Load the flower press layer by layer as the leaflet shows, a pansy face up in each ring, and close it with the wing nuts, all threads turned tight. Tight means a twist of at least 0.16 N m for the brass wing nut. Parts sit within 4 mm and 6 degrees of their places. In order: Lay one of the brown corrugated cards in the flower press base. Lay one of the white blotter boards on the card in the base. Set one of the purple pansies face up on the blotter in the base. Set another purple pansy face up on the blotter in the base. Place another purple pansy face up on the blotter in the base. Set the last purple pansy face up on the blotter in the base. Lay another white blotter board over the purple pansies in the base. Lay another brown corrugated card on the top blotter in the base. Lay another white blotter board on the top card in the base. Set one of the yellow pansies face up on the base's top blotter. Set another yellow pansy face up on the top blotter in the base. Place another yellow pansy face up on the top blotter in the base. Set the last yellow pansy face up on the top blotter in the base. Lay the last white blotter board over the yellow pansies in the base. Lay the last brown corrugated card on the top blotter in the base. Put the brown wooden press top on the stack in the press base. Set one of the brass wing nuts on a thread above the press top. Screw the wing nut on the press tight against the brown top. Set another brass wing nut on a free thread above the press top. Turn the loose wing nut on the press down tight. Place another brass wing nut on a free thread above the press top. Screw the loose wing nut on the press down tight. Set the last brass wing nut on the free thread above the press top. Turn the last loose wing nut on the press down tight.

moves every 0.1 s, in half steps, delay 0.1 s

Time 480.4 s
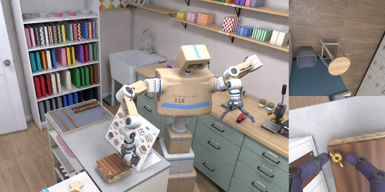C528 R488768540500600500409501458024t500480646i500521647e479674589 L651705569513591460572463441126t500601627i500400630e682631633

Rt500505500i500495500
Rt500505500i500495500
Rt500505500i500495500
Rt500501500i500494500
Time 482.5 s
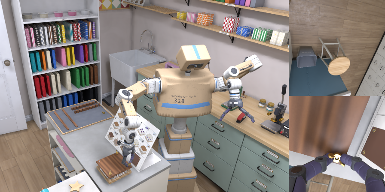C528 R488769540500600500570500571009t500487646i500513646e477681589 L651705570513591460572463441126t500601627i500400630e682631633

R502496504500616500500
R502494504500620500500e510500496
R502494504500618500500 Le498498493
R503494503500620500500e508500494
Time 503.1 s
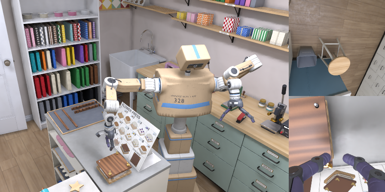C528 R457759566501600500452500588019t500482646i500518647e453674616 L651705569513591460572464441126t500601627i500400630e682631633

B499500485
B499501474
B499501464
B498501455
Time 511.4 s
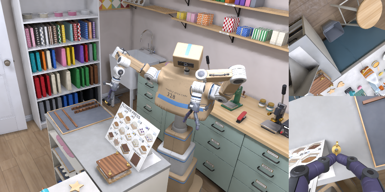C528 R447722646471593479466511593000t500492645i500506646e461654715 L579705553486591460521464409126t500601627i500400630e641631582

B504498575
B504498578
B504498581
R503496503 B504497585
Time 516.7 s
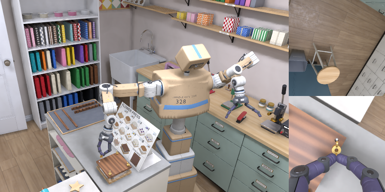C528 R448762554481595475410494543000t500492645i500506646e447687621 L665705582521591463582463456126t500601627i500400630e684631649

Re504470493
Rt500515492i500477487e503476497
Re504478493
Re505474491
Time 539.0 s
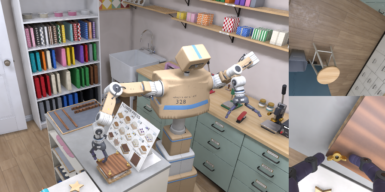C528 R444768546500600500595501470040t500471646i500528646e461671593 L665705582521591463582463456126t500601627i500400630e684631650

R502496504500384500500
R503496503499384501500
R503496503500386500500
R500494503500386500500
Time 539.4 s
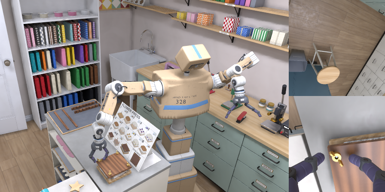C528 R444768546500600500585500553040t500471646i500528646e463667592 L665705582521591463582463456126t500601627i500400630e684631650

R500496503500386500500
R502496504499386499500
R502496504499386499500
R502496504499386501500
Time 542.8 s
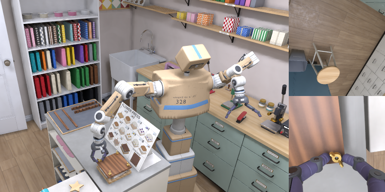C528 R443769546500600500410500457017t500481646i500515647e478662580 L665705582521591463582463456126t500601627i500400630e684631650

Rt500504500i500495500
Rt500505500i500500499
Rt500502499i500497499
Rt500508497i500488495
R500496503500530500500t500514494i500478490
R502496504500576500500t500517492i500474487
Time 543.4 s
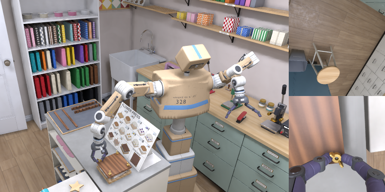C528 R443769546500600500410500457012t500485646i500514647e478662580 L665705582521591463582463456126t500601627i500400630e684631650

R502496504500606500500
R503496503500618500500t500517492
R503494503499620501500
R503494503499618501500
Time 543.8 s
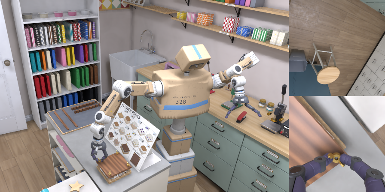C528 R443769546501600500403501523010t500486646i500512646e474661583 L665705582521591463582463456126t500601627i500400630e684631650

R501496501500616500500
R501494501500618500500
R501494501500618500500
R501496501500616500500
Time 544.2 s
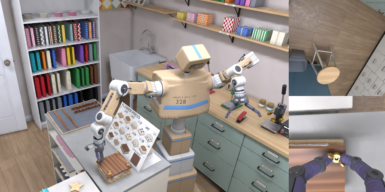C528 R443769546500600500456500590010t500486646i500512646e470662587 L665705582521591463582464456126t500601627i500400630e684631650

R500494503501616501500
R500494503501620501500
R500496503500620500500
R502494504500618500500
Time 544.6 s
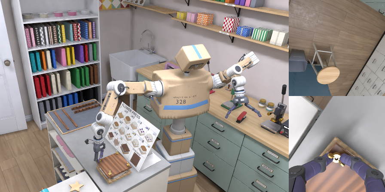C528 R443769546500600500539500592009t500486646i500512646e466665590 L665705582521591463582464456126t500601627i500400630e684631650

R502494504500620500500
R502496504500618500500
R502494504501618501500
R502494504501618501500
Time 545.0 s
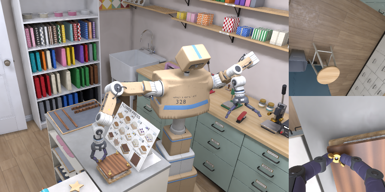C528 R443769546500600500596500530009t500486646i500512646e462669593 L665705582521591463582463456126t500601627i500400630e684631650

R502494504500616500500
R502494504500620500500
R502494504500620500500
R502494504500620500500
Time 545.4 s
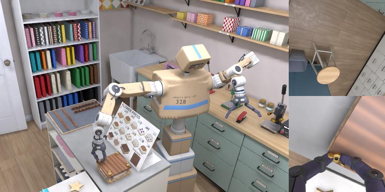C528 R443769546500600500578500437010t500486646i500512646e460674594 L665705582521591463582463456126t500601627i500400630e684631650

R502494504500620500500
R502494504500618500500
R502494504499618501500
R502494504499618501500
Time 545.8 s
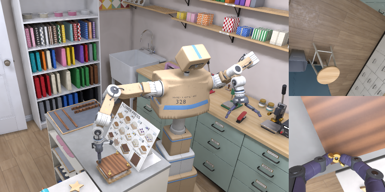C528 R443769546500600500501500400009t500486646i500512646e458678595 L665705582521591463582463456126t500601627i500400630e684631650

R502494504500616500500
R502494504500618500500
R503494503500588500500
R503494503500544500500
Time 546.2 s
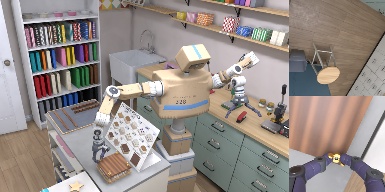C528 R443769546500600500433500425009t500486646i500512646e458679595 L665705582521591463582463456126t500601627i500400630e684631650

hold
hold
Rt500516493i500477489
Rt500508497i500488495
Rt500499500i500500501
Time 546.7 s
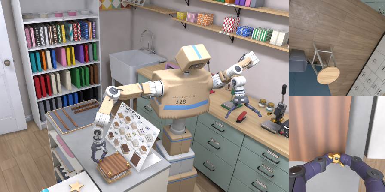C528 R443769546500600501420500440010t500486646i500512646e458679595 L665705582521591463582463456126t500601627i500400630e684631650

Rt500498500i500502500
Rt500496500i500504500
Rt500489500i500512499
R502496504t500485499i500516499
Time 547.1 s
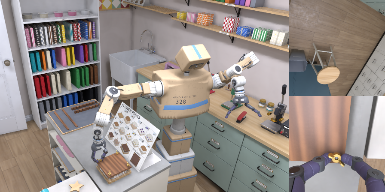C528 R443769546500600500420500440015t500483646i500515647e458679594 L665705582521591463582463456126t500601627i500400630e684631650

Rt500488500i500511500
Rt500496500
Rt500501500
Rt500502500
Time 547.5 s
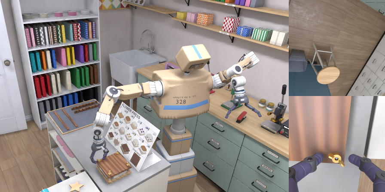C528 R443769546500600500420500440042t500470646i500528646e458679594 L665705582521591463582463456126t500601627i500400630e684631650

R502494504500470500500
R502492504500422500500
R502492504499390499500
R502492504499380499500
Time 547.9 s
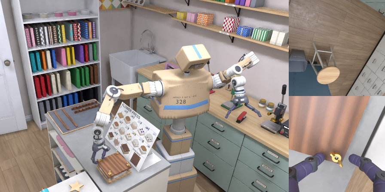C528 R443768546500600500457500410040t500471646i500528646e458678595 L665705582521591463582463456126t500601627i500400630e684631650

R502492504500378500500
R502494504499378501500
R503496503500380500500
R502496504500380500500
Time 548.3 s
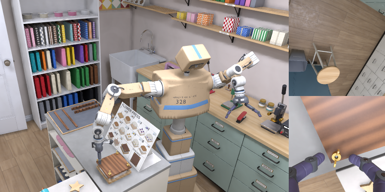C528 R443768546500600500533500406040t500471646i500528646e459676594 L665705582521591463582463456126t500601627i500400630e684631650

R502496504500382500500
R502496504499382499500
R502496504500380500500e515474490
R502494504500382500500
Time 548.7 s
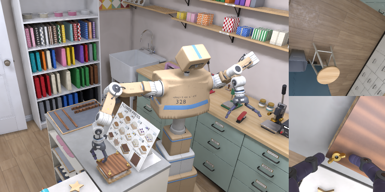C528 R443768546500600500597500474040t500471646i500528646e461670593 L665705582521591463582463456126t500601627i500400630e684631650

R502494504500382500500
R502496504499382499500
R502496504499384499500
R501496501499384501500
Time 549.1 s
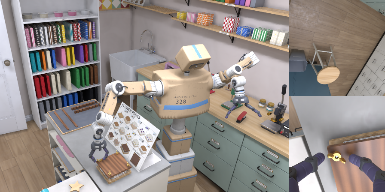C528 R443768546501600501588499547040t500471646i500528646e464667591 L665705582521591463582463456126t500601627i500400630e684631650

R502496504499380501500
R502496504500382500500
R502496504500384500500
R500496503499380499500
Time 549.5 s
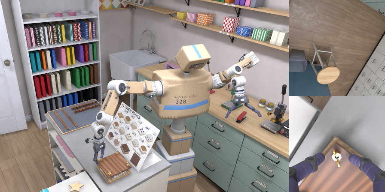C528 R443768546500600501521499598040t500471646i500528646e467663589 L665705582521591463582463456126t500601627i500400630e684631650

R501496501499382499500
R500496503500382500500
R502496504499412501500
R503496503499458499500
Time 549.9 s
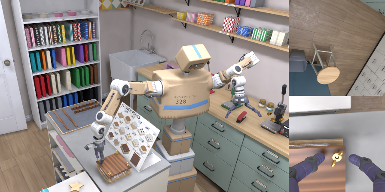C528 R443768546500600501440499580040t500471646i500528646e472661585 L665705582521591463582463456126t500601627i500400630e684631650

R501496501499490499500
R500496503
Ri500499500
Rt500504500i500495500
R500498503
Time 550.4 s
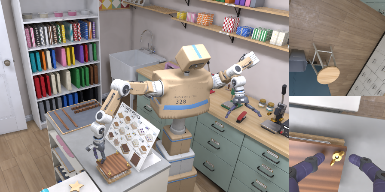C528 R443768546500600500433500574040t500471646i500528646e473660585 L665705582521591463582463456126t500601627i500400630e684631650

R500500503t500504500
Rt500504500i500496500
R502498504t500504500i500496500
R502498504t500504500i500496500
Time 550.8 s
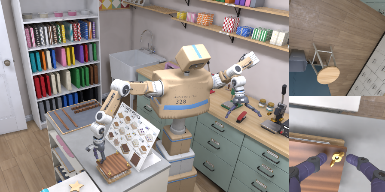C528 R443768546500600500433500574029t500477646i500522646e473661585 L665705582521591463582463456126t500601627i500400630e684631650

Rt500504500i500496500
Rt500504500i500496500
Rt500504500i500496500
Rt500504500i500496500
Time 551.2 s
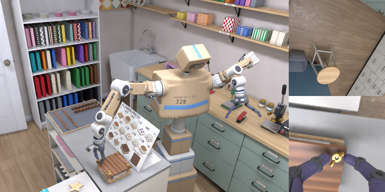C528 R443768546500600500433500574019t500482646i500518646e472661585 L665705582521591463582463456126t500601627i500400630e684631650

Rt500504500i500496500
Rt500504500i500496500
Rt500499500i500495500
Rt500504498i500494497
R500498503500528500500t500511495i500484493
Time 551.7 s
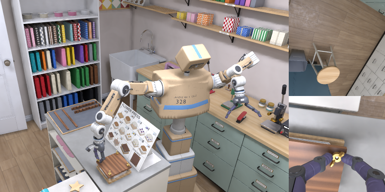C528 R443768546500600500433500574013t500485646i500515647e472661585 L665705582521591463582463456126t500601627i500400630e684631650

R501498501500572500500t500517492i500477488
R503496503500602500500t500517493
R503494503499612501500i500477489
R503496503499612501500
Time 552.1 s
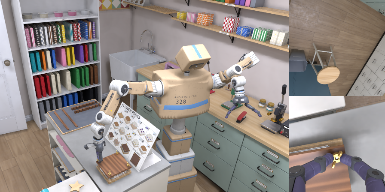C528 R443769546500600500471500596009t500487645i500512646e470662587 L665705582521591463582464456126t500601627i500400630e684631650

R502496504500610500500
R500496503500614500500
R501496501500614500500
R503496503500614500500
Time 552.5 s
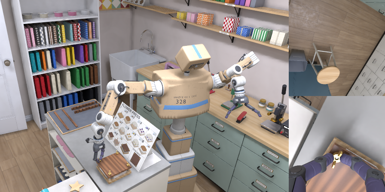C528 R443769546500600500550500587009t500487645i500513646e466664590 L665705582521591463582463456126t500601627i500400630e684631650

R502496504500612500500
R500496503500612500500
R501496501500610500500
R501496501500612500500
